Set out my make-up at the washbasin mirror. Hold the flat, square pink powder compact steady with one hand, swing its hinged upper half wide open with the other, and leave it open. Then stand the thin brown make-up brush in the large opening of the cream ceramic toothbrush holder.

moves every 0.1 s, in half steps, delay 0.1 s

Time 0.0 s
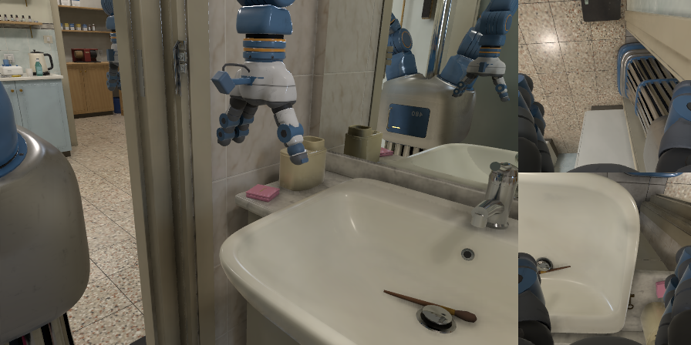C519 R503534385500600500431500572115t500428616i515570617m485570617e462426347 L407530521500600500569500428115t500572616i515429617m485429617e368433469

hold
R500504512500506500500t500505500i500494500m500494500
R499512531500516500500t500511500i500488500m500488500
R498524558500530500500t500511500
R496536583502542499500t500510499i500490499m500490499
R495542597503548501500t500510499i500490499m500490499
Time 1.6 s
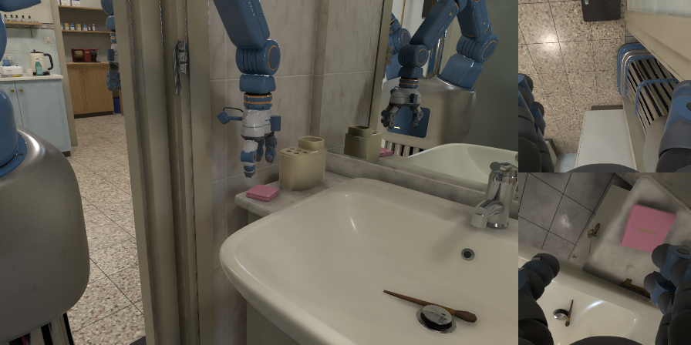C519 R501561448501600502533497594079t500448616i515550618m485550618e470452398 L407530521500600500569500428115t500572616i515429617m485429617e368433469

R502552572502518499500
R501544559502514499500
R501532543502510499500
R500518525
R500508509
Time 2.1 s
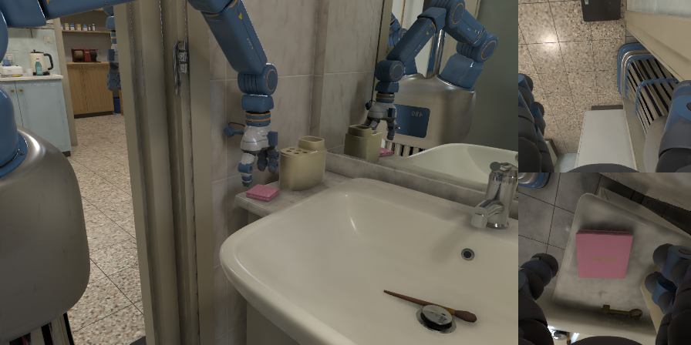C519 R502573464502600503546497589080t500448616i515550618m485550618e469469411 L407530521500600500569500428115t500572616i515429617m485429617e368433469

hold
hold
hold
hold
R501520493t500504500i500497500m500497500
R502540487500498500500t500503500i500498500m500498500
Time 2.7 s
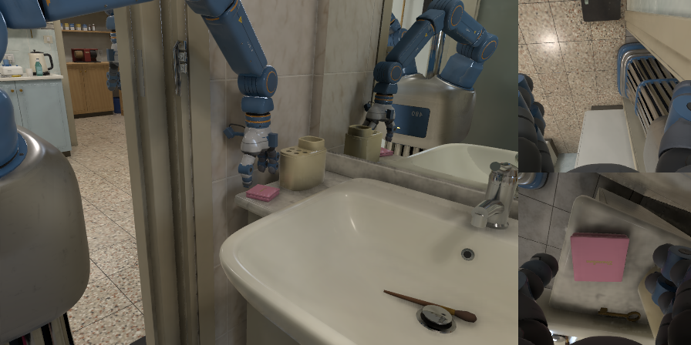C519 R502574465502600503546496589080t500448616i515550618m485550618e468471412 L407530521500600500569500428115t500572616i515429617m485429617e368433469

R501544490t500510500i500493500m500493500
R499534498t500501500i500499500m500499500
R500522500t500508500i500494500m500494500
R500510500t500498500i500500499m500500499
R500502500i500500499m500500499
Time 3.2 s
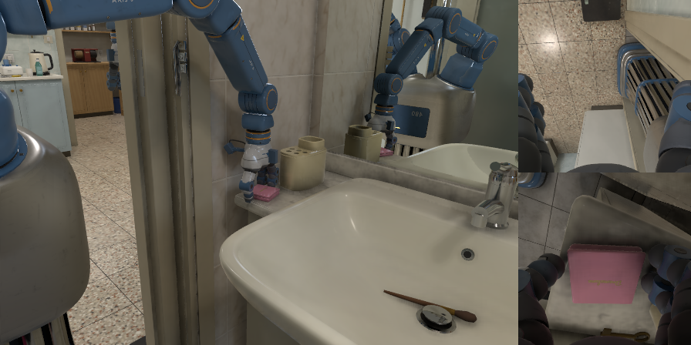C519 R502583463502600503545496589068t500455616i515545617m485545617e470478413 L407530521500600500569500428115t500572616i515429617m485429617e368433469

Ri500501500m500501500
hold
R499500498t500498500
Rt500502500i500497500m500497500 L498500497499500498500t500498500i500503500m500503500
Rt500509500i500491500m500491500 L495500482493494495500t500492500i500509500m500509500
Rt500512500i500488500m500488500 L490502462482488489500t500488500i500512500m500512500
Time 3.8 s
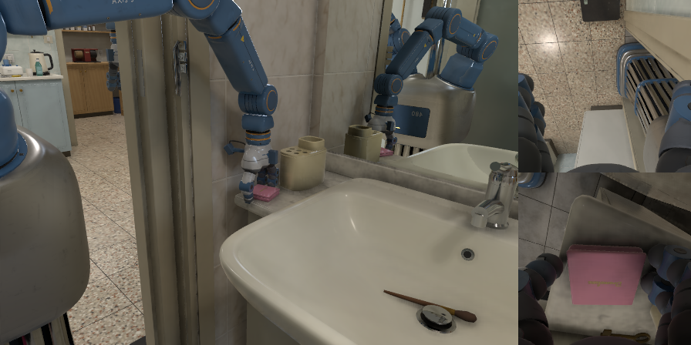C519 R502584463502600503545496589071t500452616i515545617m485545617e470478413 L406530520501600499570499428115t500571616i515431618m485431618e368433469

Rt500512500i500488500m500488500 L483504434471480482500t500489500i500511500m500511500
Rt500503500i500499500m500499500 L479506413461474476500t500489499i500510499m500510499
Rt500510498i500495499m500495499 L481506405458472473500t500499500i500501500m500501500
R501498502t500518495i500489497m500489497 L485506405455472473500t500491501i500507501m500507501
R500490500t500520494i500486496m500486496 L493506405452474472500t500497500i500503500m500503500
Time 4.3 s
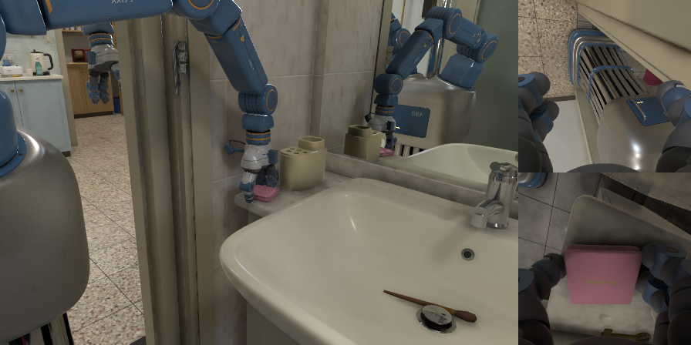C519 R502583463502600503545497589060t500457616i515539618m485539618e470478413 L402531500523593471579465450092t500558616i515444618m485444618e358430468

R499474498t500522493i500484495m500484495 L498506407450478473500t500494500i500505500m500505500
R500454491501502502500 L501504408450480473500t500488500i500510500m500510500
R496442477498508508500 L505504408450480476500t500500499i500500499m500500499
R489430456495516516500i500484496m500484496 L512502408450482476500
R483426434493524525500 L520502409448484477500
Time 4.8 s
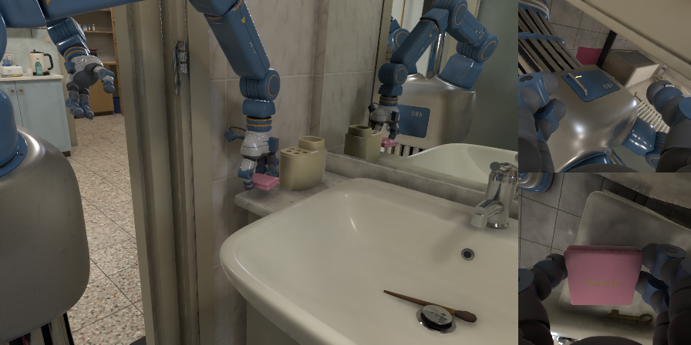C519 R501571458496600502551500586058t500459616i515539617m485539617e471467407 L403533473553559440572431495078t500551616i515450617m485450617e349435473

R481426421492530530500 L526502412449486478500i500498500m500498500
R479426418491532533500 L533500412447488479500
R476428421490534535500 L540498413446490482500t500501500
R474432425489536538500 L546498414447492484500
R470442434489538541500 L552496418447494488500
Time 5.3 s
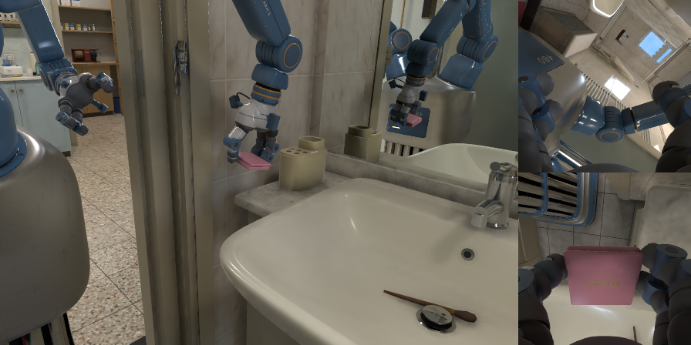C519 R495552437467594500571525566058t500459615i515539617m485539617e476452390 L412533449567514428557428539084t500554616i515448617m485448617e352452486

R464450444488540544500 L557492422450494493500
R463454450488542544500 L561490424452496497500e537586537
R463456450488542544500 L564490427454496500500e543588531
R460456449488542544500 L566490430457496506500
R461456451488542544500 L567486432458498512500
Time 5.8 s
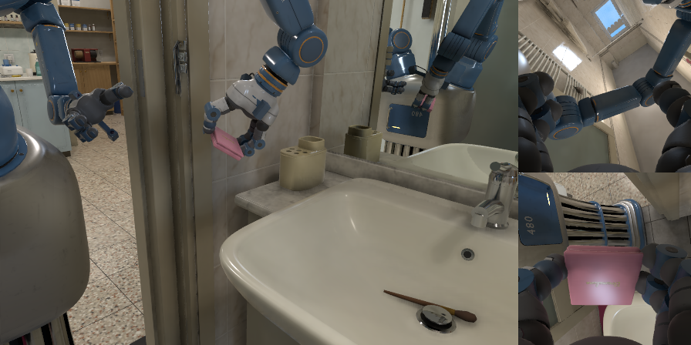C519 R485539423434575511573559533058t500459615i515539617m485539617e479447377 L429531429571481432554452569084t500554616i515448617m485448617e363475496

R463458450488542544500 L568484434460498515500
R463458450490542543500 L569482436464498518500
R461456451490542543500 L569480438467498523500
R461456451488540544500 L565480440469498527500
R463458450490540543500 L551484453476498523500
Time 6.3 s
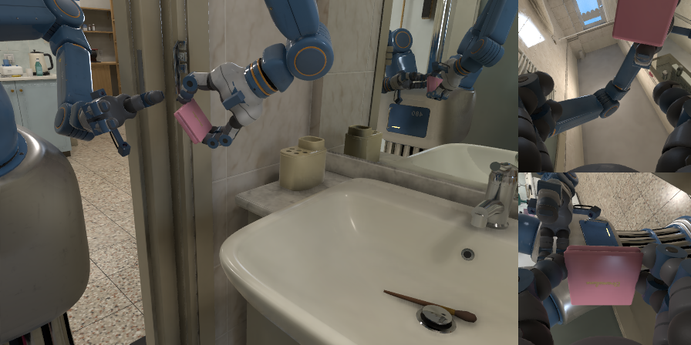C519 R475529411419550532553585503058t500459615i515539617m485539617e480443365 L446526413576473441557485581084t500554616i515448617m485448617e377487495

R465460453490540540500 L534488467485500518500
R469466462491530533500 L516492484494500510500
R478476473494520522500
R489488488497510511500 L500500500500500500500
R496498497498504505500
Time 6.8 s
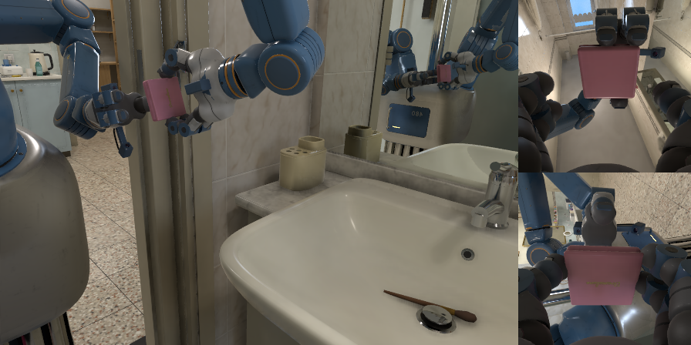C519 R467520401420529553524596485058t500459615i515539617m485539617e477438353 L453524407579475444558499582084t500554616i515448617m485448617e384489493

R500500500
hold
hold
hold
L517492490t500494500i500505500m500505500
L534486479
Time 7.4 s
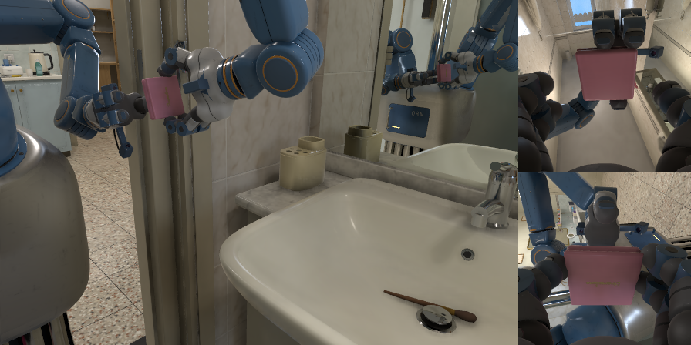C519 R468520401420528553523596484058t500459615i515539617m485539617e477438353 L453524407579476444558499582084t500554616i515448617m485448617e386489492

L535488476499500503500i500505500m500505500
L529490482i500502500m500502500
L516494488500500500500t500492500i500506500m500506500
L508496493t500499500i500501500m500501500
L503498498i500501500m500501500
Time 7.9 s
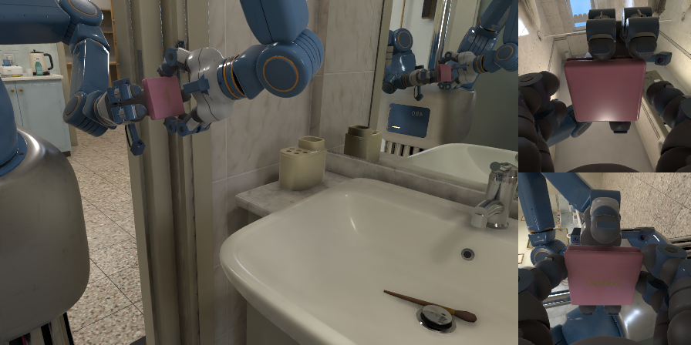C519 R468520401420528553523596484058t500459615i515539617m485539617e477438353 L460522402579476444558500582070t500546616i515454617m485454617e392489489

hold
Lt500502500
hold
Lt500497500i500503500m500503500
Lt500491500i500508500m500508500
Lt500488500i500512500m500512500
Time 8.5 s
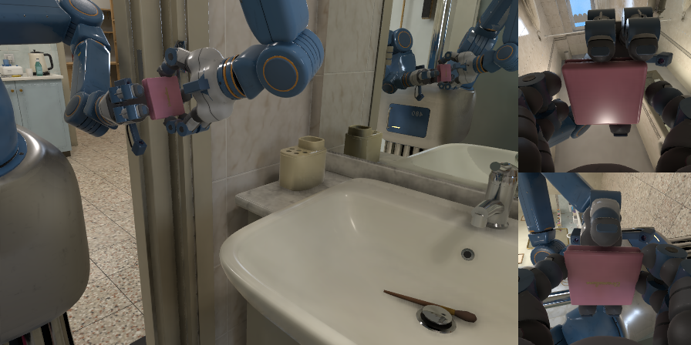C519 R468520401420528553523596484058t500459615i515539617m485539617e477438353 L461521402579476444558500582069t500547616i515455617m485455617e392489489

Lt500496500i500503500m500503500
Lt500496499i500503499m500503499
Lt500488497i500508498m500508498
Lt500481494i500514496m500515496
Li500514497m500514497
Lt500480494i500516496m500517496
hold
R502500499
R509498495
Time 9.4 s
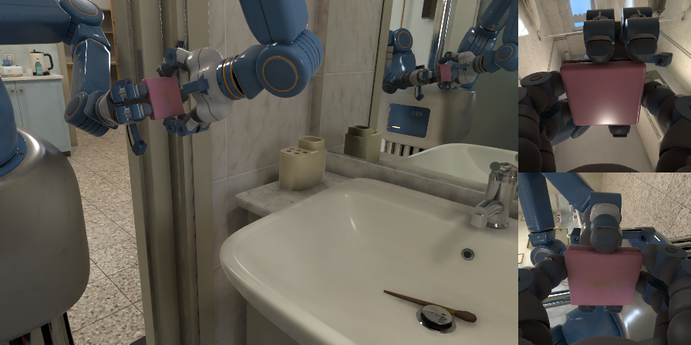C519 R467520401420528553523596484058t500459615i515539617m484539617e477438353 L461521402579476444558500582058t500541615i515460617m485460617e392489489

R516494491
R518494487498500497500
R519494485
R515496487498502497500
hold
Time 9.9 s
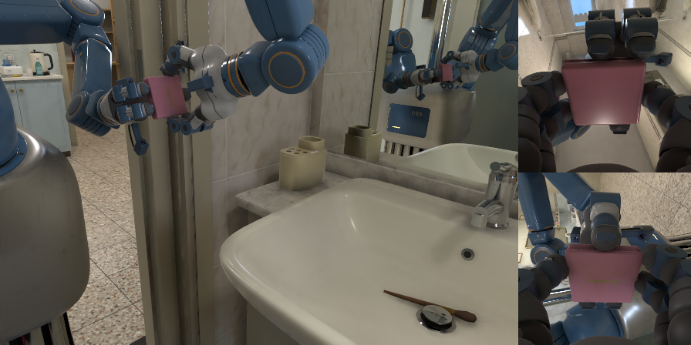C519 R469519400420530553524596483058t500459615i515539618m485539618e477438352 L462521401579476443558500581058t500541616i515461617m485461617e393489489

hold
R498502501500500500500
R487506510501500502500
R489504509
hold
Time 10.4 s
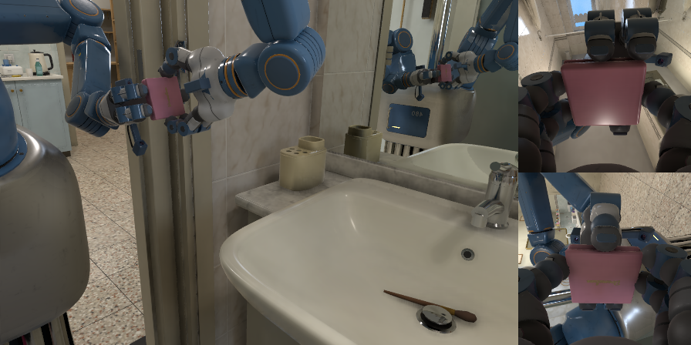C519 R468520401420529553524596484058t500459615i515539618m485539618e477438353 L461522402579476444558500581058t500541615i515461617m485461617e392489489

hold
hold
Rt500514497i501486497m501486497
Rt500506502i501496501m501496501
Rt500487506i500513504m500514504
Rt500474502i500526501m500526501
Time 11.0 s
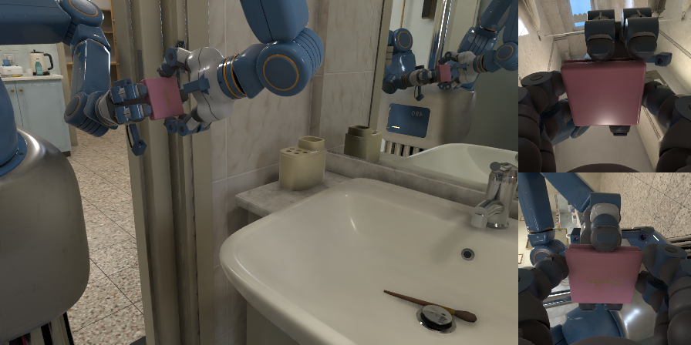C519 R468520401420529553524596484062t500457618i515541619m485541619e477438353 L461522402579476444558500582058t500541615i515460617m485460617e392489490

Rt500472498i500527499m500528499
Ri500522497m500521497
Ri500512497m500512497
Ri500506498m500506498
hold
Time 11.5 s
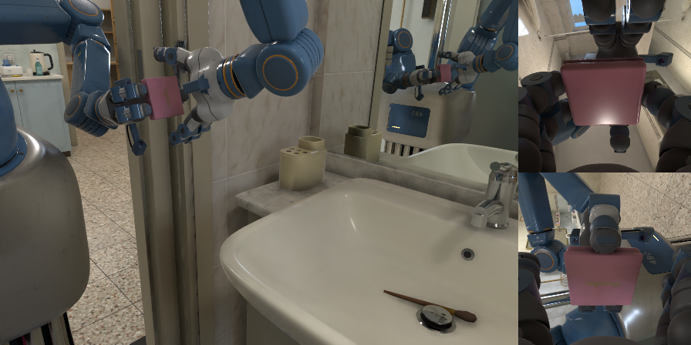C519 R468520401420529553524596484115t500430616i515569618m485570618e477438353 L461521402579476444558500582058t500541615i515460617m485460617e392489489

Rt500503500i500496499m500496499
R501500497t500511500i500490499m500490499
R503498496503500501500t500512500i500489499m500489499
R505498497t500511499i500490499m500490499
R507498496501500502500t500510499i500490499m500489499
R509500495502500503500t500511500i500489500m500488500
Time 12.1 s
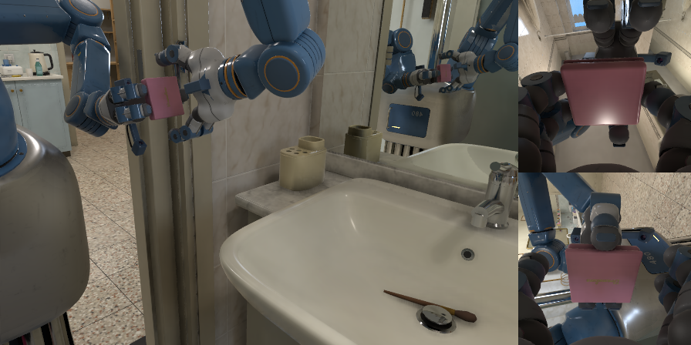C519 R468520401420528553523596485093t500442616i515558618m485558617e477439353 L461522402579476444558500582058t500541615i515460617m485460617e392489489

R510502497504500507500t500512498i500488498m500488498
R511502499506500510500t500512496i500488496m500488496
R509504500510500513500t500512494i500488494m500487494
R510506501511500515500t500513493i500486493m500487493
R508508502512498516500t500502500i500497500m500497500
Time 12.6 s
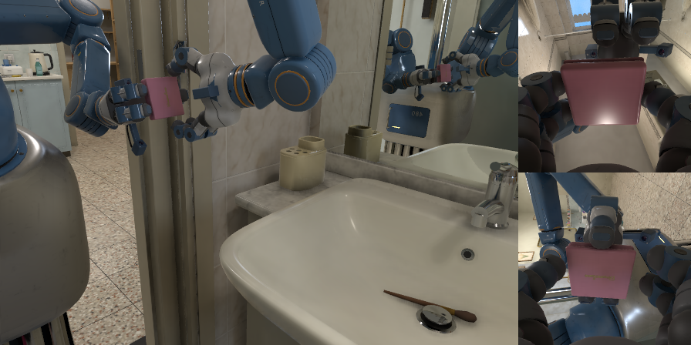C519 R471521400418519554516598489064t500456613i515543614m485542614e481443353 L461522402579476444558500582058t500541615i515460617m485460617e392489489

R509508504513500518500t500507498i500494499m500494499
R509508504513500518500t500502498i500497498m500497498
R507510505513500518500i500497497m500497497
R507510505514500520500t500502498i500497498m500498498
R506508503514500520500t500503498m500498499
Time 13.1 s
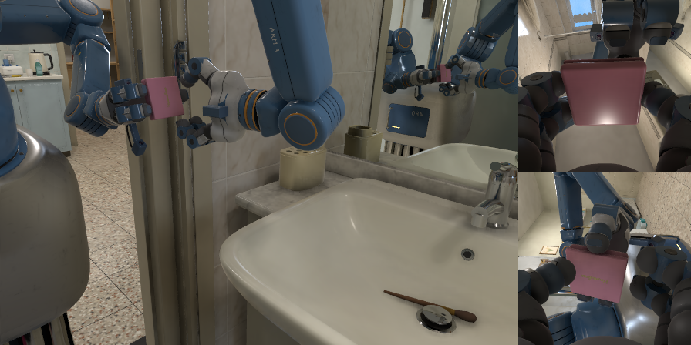C519 R474524402416497555498600502047t500464609i515534610m485534610e490457355 L461521402579476444558500582058t500541615i515460617m485460617e392489489

R506506503513500518500t500510495i500492497m500492497
R505504504513500518500t500501500i500499500m500499500
R500504504513500518500e517542493
R497502504513500518500t500496502e515542482
R497500502513500518500e513540479
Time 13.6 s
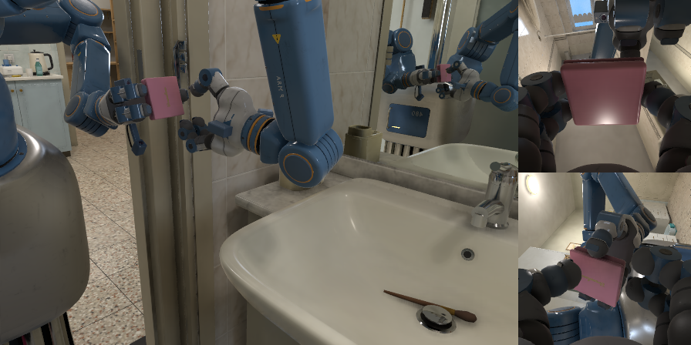C519 R475525403418478553482597513040t500469607i515531609m485531609e494466355 L461522402579476444558500582058t500541615i515460617m485460617e392489489

R497498502510500517500i500501500
R497498502508500514500e508530486
R495500503507500512500
R496500500505500509500e506522485
R497498502503500505500e505518484
